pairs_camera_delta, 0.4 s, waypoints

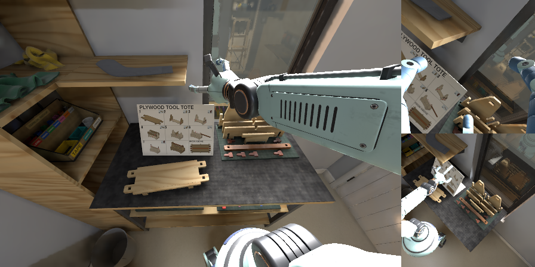R 38 -176 494, -30 -42 86, 94 -27 19, 127, tips 0 -72 147, 62 35 147, -62 35 147. Base. Camera 696, 0 -70 -72

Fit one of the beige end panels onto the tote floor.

position x=+43 y=+12 z=+40 rotation rx=-6.5 ry=+10.6 rz=-8.9 grip=-28 thumb thumb_x=+0 thumb_y=+10 thumb_z=+0 index index_x=-15 index_y=-9 index_z=+0 middle middle_x=+15 middle_y=-9 middle_z=+0 | base forward=+0 left=+0 turn_left=+0.0
